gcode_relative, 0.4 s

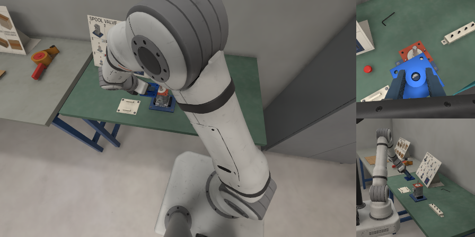R 388 427 227, 59 -21 -78, -31 -95 2, 36. Camera -14 169 767, 45 13 -88, 28 -96 0

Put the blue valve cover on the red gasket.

G91 G1 X5.2 Y-1.4 Z-0.7 A-0.1 B0.0 C0.5 S0.0
